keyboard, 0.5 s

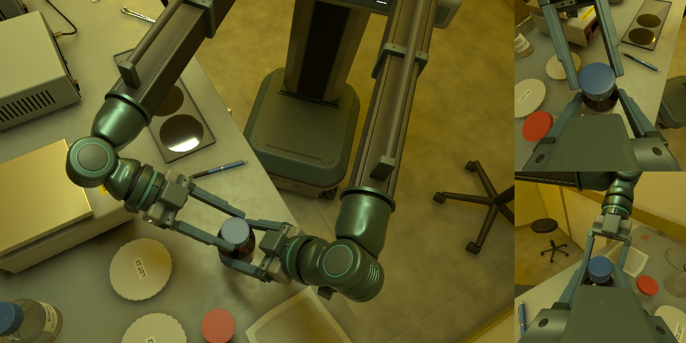R -20 601 190, 84 47 -26, -29 0 -96, 46. L -8 657 185, -61 71 35, 49 0 87, 67. Camera 743, 3 90 44, 100 -4 0

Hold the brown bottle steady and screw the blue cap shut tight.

R> d3 f1 w2 i1 e42 x9 L> x10
